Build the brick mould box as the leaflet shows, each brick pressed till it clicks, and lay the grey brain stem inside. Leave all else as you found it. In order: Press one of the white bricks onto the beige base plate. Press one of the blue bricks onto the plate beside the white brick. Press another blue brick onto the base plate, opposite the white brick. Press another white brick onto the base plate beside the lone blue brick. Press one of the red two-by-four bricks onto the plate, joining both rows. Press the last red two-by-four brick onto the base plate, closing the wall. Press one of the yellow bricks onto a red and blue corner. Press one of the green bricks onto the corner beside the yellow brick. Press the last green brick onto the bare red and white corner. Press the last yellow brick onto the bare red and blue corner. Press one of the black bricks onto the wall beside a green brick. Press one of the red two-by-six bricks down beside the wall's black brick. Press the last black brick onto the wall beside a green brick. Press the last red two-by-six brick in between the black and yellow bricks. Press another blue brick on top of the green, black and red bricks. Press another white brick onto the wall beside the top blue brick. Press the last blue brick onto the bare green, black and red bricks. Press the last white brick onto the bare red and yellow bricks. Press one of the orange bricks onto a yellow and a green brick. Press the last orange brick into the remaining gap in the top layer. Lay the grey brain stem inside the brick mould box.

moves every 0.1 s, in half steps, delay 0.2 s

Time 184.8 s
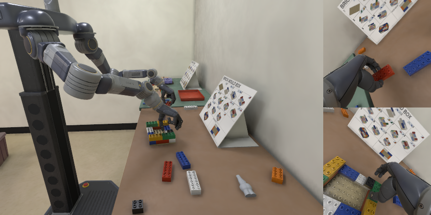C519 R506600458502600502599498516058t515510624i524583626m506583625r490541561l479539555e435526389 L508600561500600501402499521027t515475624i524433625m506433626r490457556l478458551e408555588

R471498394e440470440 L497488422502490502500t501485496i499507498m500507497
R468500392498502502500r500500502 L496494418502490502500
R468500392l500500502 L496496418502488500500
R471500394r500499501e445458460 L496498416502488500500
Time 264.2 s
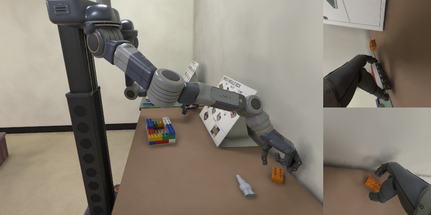C519 R598607389500600500587500451059t515510624i524583625m507584625r490540566l478539559e501533383 L547612575489558581401500487096t515513623i524395624m506394625r490460566l479461559e449573544

hold
Lt500495501i500508501m500506500
hold
Lt500496501i500504501m500506500
Lt500491502i499505501m500503501
Lt500478504i499511502m500508501r500500497l500500498
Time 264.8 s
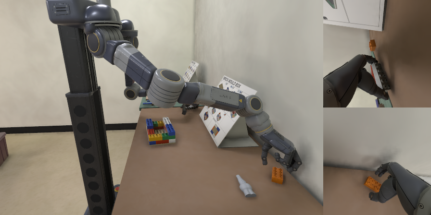C519 R598607389500600500587500451059t515510624i524583625m507584625r490540566l478539559e501533383 L547612575489558581401500487096t515510623i524400624m506399625r490460566l479461559e449573544

Lt501468503i499517502m500513500
Lt501473503i499515502m500513500r500500497l501500497
Lt501476502r500500497
Lt501479502i499513502m500512500r500500497l501499497
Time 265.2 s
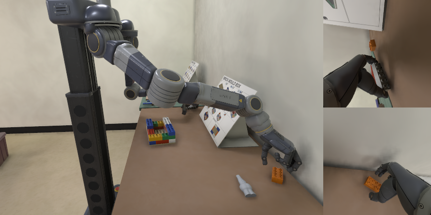C519 R598607389500600500587500451059t515510624i524583625m507584625r490540566l478539559e501533383 L547612575489558581401500487091t515506624i524400625m506400625r490460564l479461557e449573544

Lt500480502m500511500r500500497
Lt500481503i499512503m501510501r500500497l500500498
L498494502t500484503i499511502m501508501r500500497l500500498
L498486502t500485503l500500498
L496474500t500481502i499511501m500511500r500499498
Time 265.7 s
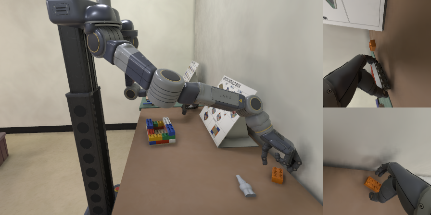C519 R598607389500600500587500451059t515510624i524583625m507584625r490540566l478539559e501533383 L547612575489558581401500487091t515507624i524400625m506400625r490460560l479460554e449573544

L494462498496500500500t500476503i499514502m500512500l500499499
L492464495484502499500t500475503m500513500l500499499
L488480493472504498500t500477503r499499499
L487492491466506496500m500512500l500499499
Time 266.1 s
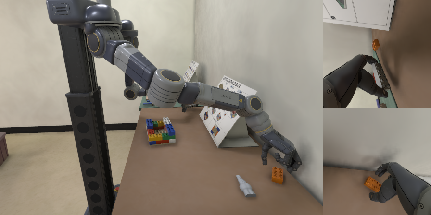C519 R598607389500600500587500451059t515510624i524583625m507584625r490540566l478539559e501533383 L546606574490562578401500487091t515506624i524400625m506400626r491459558l479459552e448573541

L489494489464506494500
L487494489462506494500i499516502r500499499
L487496491462508496500
L487498491462508498500t501476502m500513500r500498499
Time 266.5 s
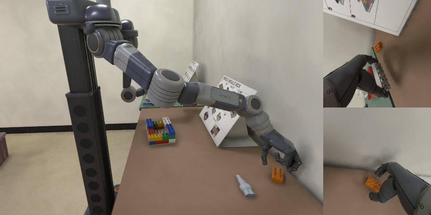C519 R598607389500600500587500451059t515510624i524583625m507584625r490540566l478539559e501533383 L544605571495581558400500492092t515507624i524400625m506400626r490458557l478459551e445574527

L487498491462506498500
L488498493462506498500
L487498491462508498500
L487498491462506498500t501479503i498514502m500511500e502498534
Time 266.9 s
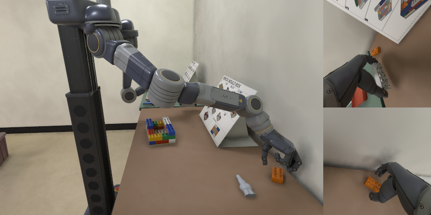C519 R598607389500600500587500451059t515510624i524583625m507584625r490540566l478539559e501533383 L543605569499593537400500496091t515506624i524400625m506400626r490457556l478458551e445574530

L487498491460506501500t501480503i498513502m500510500e502498538
L489500489460508501500t501481503e503496544
L489500491462508500500e501496546
L489500491462506502500t501479503i499514502
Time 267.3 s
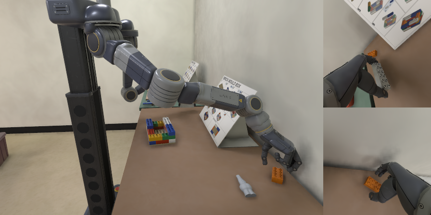C519 R598607389500600500587500451059t515510624i524583625m507584625r490540566l478539559e501533383 L541605565500600508400500502092t515507624i524400625m506400626r490457556l478458551e446574537

L489502491460506503500
L489502491460506503500
L489500491462506502500
L489500489462506502500
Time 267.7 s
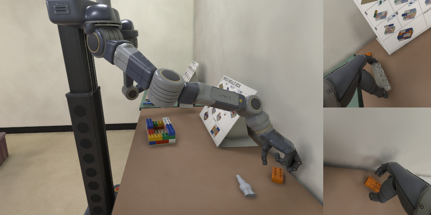C519 R598607389500600500587500451059t515510624i524583625m507584625r490540566l478539559e501533383 L539605562498598479400500507092t515507624i524400625m506400626r490457556l478458551e446572546

L489502491462506504500
L491502491462508504500
L491502491462508504500
L491506491464506504500
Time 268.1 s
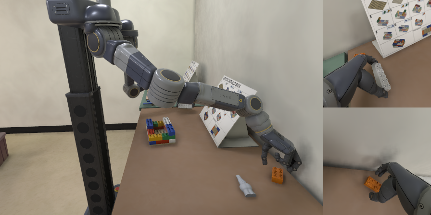C519 R598607389500600500587500451059t515510624i524583625m507584625r490540566l478539559e501533383 L536605559493586450401500513092t515507624i524400625m506400626r490457556l478458551e448571553

L491512491470504504500
L494518494480502503500t500479503
L496520496
L498520498498500500500
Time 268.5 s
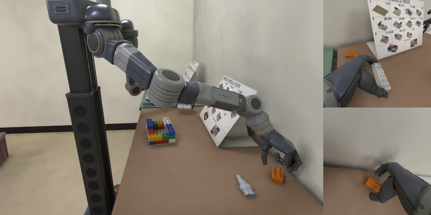C519 R598607389500600500587500451059t515510624i524583625m507584625r490540566l478539559e501533383 L535608556489573432401500516092t515507624i524400625m506400626r490457556l478458551e450569557

L498520500e501496510
L498516502
L498512500
L498506498t500478503i499515502
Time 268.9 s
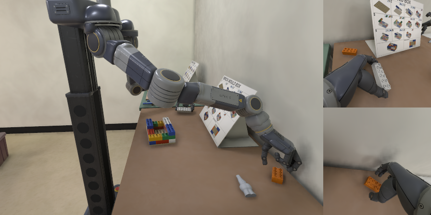C519 R598606389500600500587500451059t515510624i524583625m507584625r490540566l478539559e501533383 L535612556489572431401500517092t515507624i524400625m506400626r490457556l478458551e450569558

hold
L498500500
hold
hold
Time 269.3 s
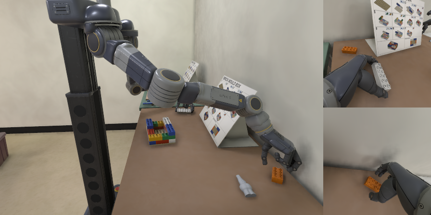C519 R598607389500600500587500451059t515510624i524583625m507584625r490540566l478539559e501533383 L535613556489572432401500516092t515507624i524400625m506400626r490457556l478458551e450569558

Lt500489502i500508501m500505500
Lt501500500i500501500m500501500
Lt500501500i500498500m500498500
Lt500502499m500497500
Lt500502499i500497500m500496500
Lt500503499i500495499m500497500r500501502l500501501
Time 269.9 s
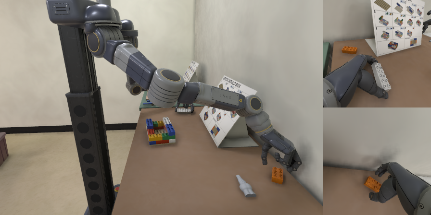C519 R598607389500600500587500451059t515510624i524583625m507584625r490540566l478539559e501533383 L535613556489572432401500516096t515510624i524398625m506398626r490457556l478458551e450569558

Li500496499m500497500r500500504l501503503
Li499498500r500501504l500502505
Lr500503504l500501503
Lm501500500r500503504l500500502
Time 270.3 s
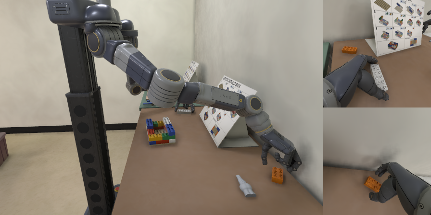C519 R598607389500600500587500451059t515510624i524583625m507584625r490540566l478539559e501533383 L535613556489572432401500516096t515512623i524393624m506394626r490457559l479461553e450569558

Li500501500r500500503l500499503
Lr500499504
Lr500500502l500499503
Lr500500502
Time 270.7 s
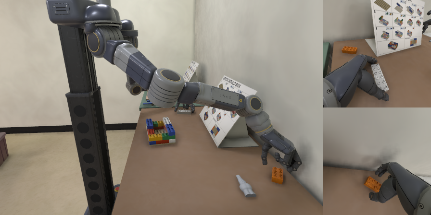C519 R598607389500600500587500451059t515510624i524583625m507584625r490540566l478539559e501533383 L535613556489572432401500517096t515513623i524394624m507394626r490459564l478460557e450569558

Lr500501501l501500501
hold
Ll501501500
hold
Ll500501501
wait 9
L498496500
L498490500
L498480500
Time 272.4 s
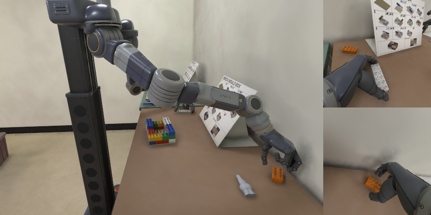C519 R598607389500600500587500451059t515510624i524583625m507584625r490540566l478539559e501533383 L535613556489572432401500517096t515513623i524394624m507394626r490460566l479461560e450569558

L498470500
L498468498
L498476498
L498486500
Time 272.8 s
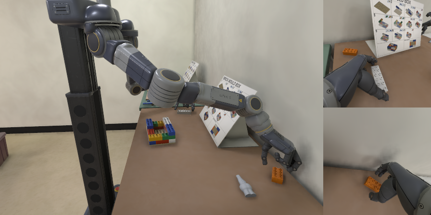C519 R598607389500600500587500451059t515510624i524583625m507584625r490540566l478539559e501533383 L535608556489572432401500516096t515513623i524394624m507394626r490460566l479461560e450569558

hold
hold
hold
L498498498
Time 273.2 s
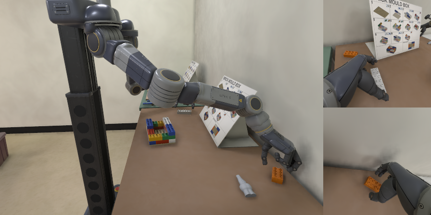C519 R598607389500600500587500451059t515510624i524583625m507584625r490540566l478539559e501533383 L535606556489572432401500516096t515513623i524394624m507394626r490460566l479461560e450569558

L498498498500502500500t500489502i500510502m500505500
L500498498504508500500t500482502i500517502m500512500
L500498500508516497500
L500498498512524497500t500488500i500511500m500511500
L502498498514530495500t500497500i500503500m500511500
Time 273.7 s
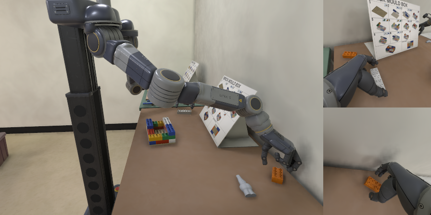C519 R598607389500600500587500451059t515510624i524583625m507584625r490540566l478539559e501533383 L535606556484575436403500525073t515496625i524410626m507405626r490460566l479461560e451568560

L502496496516534493500t500495500i500503500m500510500
L500496496516536493500i500504500m500505500
L500498496516536493500i500503500m500503500
L500498496513534491500t500500499i500499500
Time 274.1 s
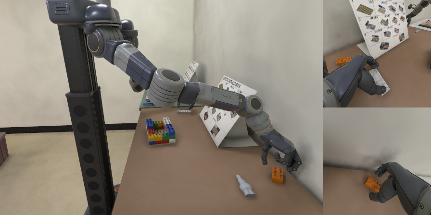C519 R598607389500600500587500451059t515510624i524583625m507584625r490540566l478539559e501533383 L535605556472582451413500549061t515491625i524415626m507415626r490460566l479461560e456564567

L498498496513534489500t500494499i500502499m500505499r500499499l500500499e522482525
L498496496513534489500t500501500i500499500m500501500r500499500
L498496496513534489500t500494500i500504500m500503500
L498498496511534487500t500502500i500501500m500498500r500500501
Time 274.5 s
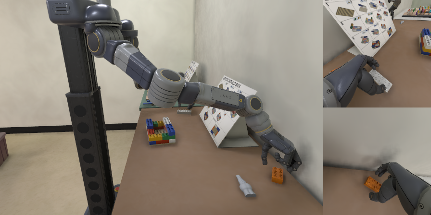C519 R598607389500600500587500451059t515510624i524583625m507584625r490540566l478539559e501533383 L535605556468588466426500568055t515488624i523416625m506418625r490460565l478461559e461561572

L498498496509534485500i500501500l500500501
L498498496509534485500
L498498496509534485500
L496498496509534485500
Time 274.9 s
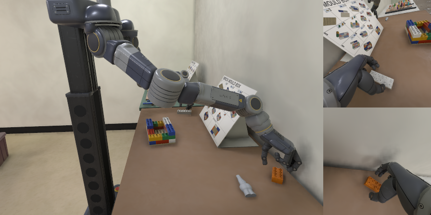C519 R598607389500600500587500451059t515510624i524583625m507584625r490540566l478539559e501533383 L535605556472594483449500586057t515489624i524417626m507416625r490460566l478461560e464558574

L496498496507534486500
L496498496505534484500
L496498498505534484500e511488511
L496498498503536484500
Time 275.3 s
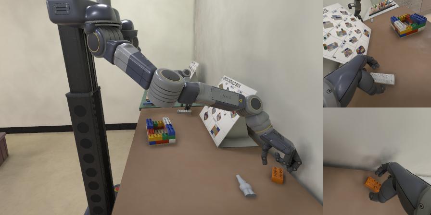C519 R598607389500600500587500451059t515510624i524583625m507584625r490540566l478539559e501533383 L535606555480598494474500596058t515489624i524417626m507416625r490460566l478461560e466557575

L496498498503534484500
L496500498501534484500
L496500500501534484500
L494500500499532484500
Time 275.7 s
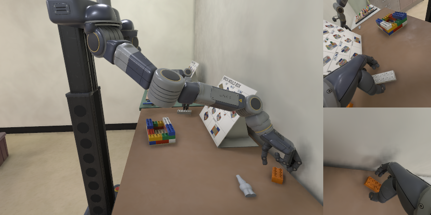C519 R598607389500600500587500451059t515510624i524583625m507584625r490540566l478539559e501533383 L535606555490600500497500600058t515489624i524417626m507416625r490460566l478461560e467555577

L496502498499524488500
L496504498499516492500
L498502500500508496500
L498500500
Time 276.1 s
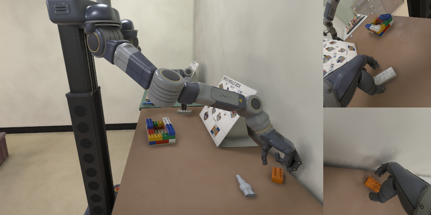C519 R598607389500600500587500451059t515510624i524583625m507584625r490540566l478539559e501533383 L535606555500600500516500599058t515489624i524417626m507416625r490460566l478461560e468555577

hold
hold
L498510498t500494500i500505500m500505500
L498522498t500487500i500512500m500512500
L498528498m500512500
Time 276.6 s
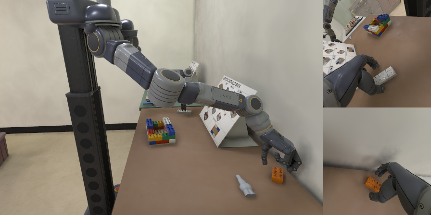C519 R598607389500600500587500451059t515510624i524583625m507584625r490540566l478539559e501533383 L535607555500600500517500599058t515489624i524417626m507416625r490460566l478461560e468555577

L498526500t500489500i500513500m500512500
L498520500t500492500i500506500m500505500
L498514500t500498500i500506500m500505500
Lt500497499i500504499m500502499l501500499
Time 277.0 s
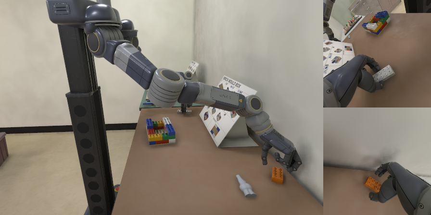C519 R598607389500600500587500451059t515510624i524583625m507584625r490540566l478539559e501533383 L535613555500600500517500599030t515476624i524431626m507430625r490460566l478461560e468556576

Lt501484495i499510497m499508497r500500497l501499498
Lt503472490i498515495m499513495l501500497
Lt503471490m499513495r500500497
Lt503471490i498516495m500514495r500500497l501500497
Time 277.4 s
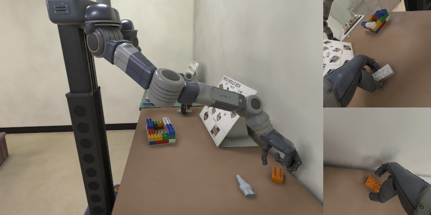C519 R598607389500600500587500451059t515510624i524583625m507584625r490540566l478539559e501533383 L535614555500600500517500599027t515475624i524433625m506433625r490459565l479461559e468556576

Lt503472490r500500497
Lt503474492i498515496m500513496r500500497l501500498
Lt503476492i498514496m499511496r500500497l500500498
L498500500t502478493i498512496m499510496l500500498
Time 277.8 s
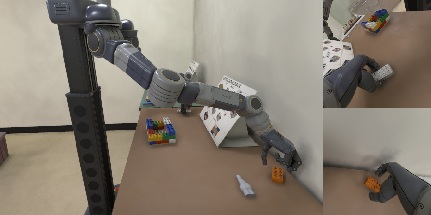C519 R598607389500600500587500451059t514510624i524583625m507584625r490540566l478539559e501533383 L535614555500600500517500599026t515474624i524434625m507433625r490460561l479461555e468556576

Lt502480495i498511497m499509497r500499497l500500498
Lt502482495i499510497m500508497l500499498
Lt502483496i499509498m500507498
Lt502484496r499499498
L498492500t502483496l500499499
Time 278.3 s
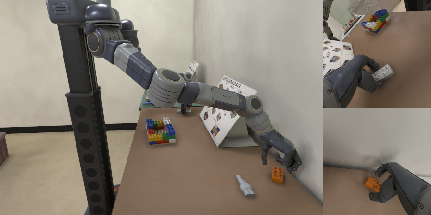C519 R598607389500600500587500451059t515510624i524583625m507584625r490540566l478539559e501533383 L535614555500600500517500599026t515475624i524434625m507433625r491459557l479460552e468556576

L498480498t502483495r499499499e503492510
L496460496500502500500
L493446492500504500500
L487438481500508500500
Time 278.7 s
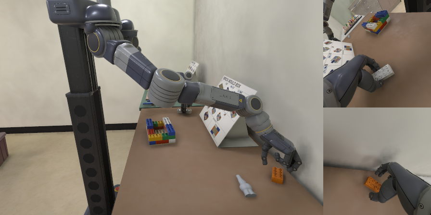C519 R598607389500600500587500451059t515510624i524583625m507584625r490540566l478539559e501533383 L535609555500600500517500599026t515475624i524433626m507433625r490458556l478459551e468555577

L480438465500512500500
L473448450500518500500
L464458436498524500500e502494506
L457470423498528500500t502482495i499510497m499508497r500499499l500499500e505486514
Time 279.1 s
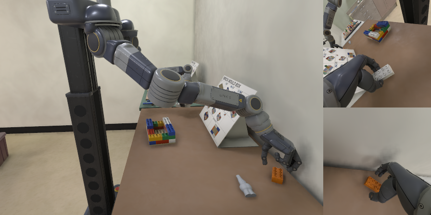C519 R598606389500600500587500451059t515510624i524583625m507584625r490540566l478539559e501533383 L531597548500600501526499597026t515475624i524433626m507433625r490458556l478459551e467555578

L450482413500532500500e511482517
L446492405500536500500e520492503
L446496403500536502500e525504486
L446498401498536502500e530510474
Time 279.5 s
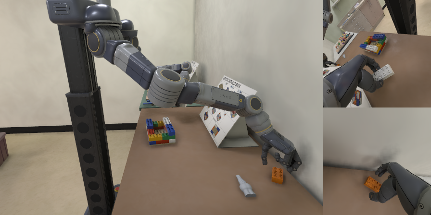C519 R598607389500600500587500451059t515510624i524583625m507584625r490540566l478539559e501533383 L521592529501600501549499587026t515475624i524433625m506433625r490457556l478458551e468553580

L446500403498536500500e536510470
L446500403500536500500e544510465
L446500403500536500500e552508461
L446500403498536500500e557504452
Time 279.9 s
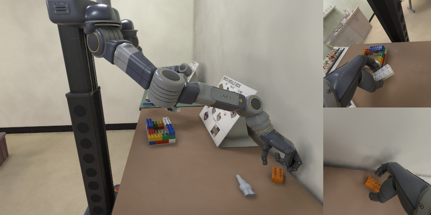C519 R598607389500600500587500451059t515510624i524583625m507584625r490540566l478539559e501533383 L509592507500600501571499571026t515475624i524433625m506433625r490457556l478458551e476555574

L446500403498536500500
L446498403498536500500
L446498403498536500500
L446500403500536500500
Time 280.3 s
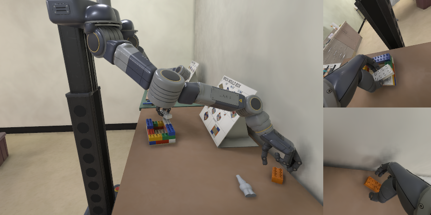C519 R598607389500600500587500451059t515510624i524583625m507584625r490540566l478539559e501533383 L496592483500600500589500545026t515475624i524433625m506433625r490457556l478458551e489555561

L446502403500536500500
L450506411498534500500e550482407
L457512425498530500500e537482415
L471516454498518500500
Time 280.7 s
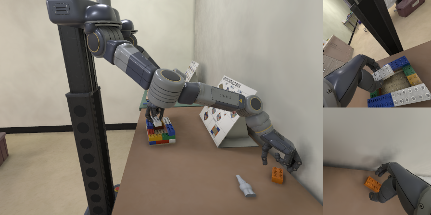C519 R598607389500600500587500451059t515510624i524583625m507584625r490540566l478539559e501533383 L486593465500600501597500523026t515475624i524433625m506433625r490457556l478458551e502553541

L487516483
L498510498
hold
hold
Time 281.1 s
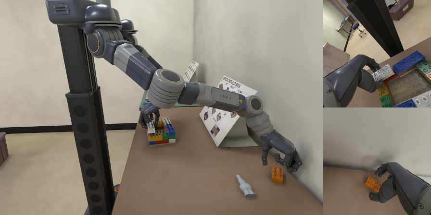C519 R598607389500600500587500451059t515510624i524583625m507584625r490540566l478539559e501533383 L483596458500600501599500515026t515475624i524433625m506433625r490457556l478458551e503552533

hold
L498508504t502481495i498511497m500509497
L498516506498500502500
L498520506
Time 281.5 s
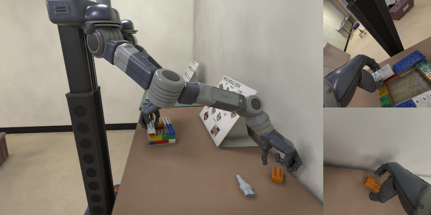C519 R598607389500600500587500451059t515510624i524583625m507584625r490540566l478539559e501533383 L483598459500600500599500515026t515475624i524433625m506433625r490457556l478458551e503552534

L498518504
L498512504
L498508504
L498508504
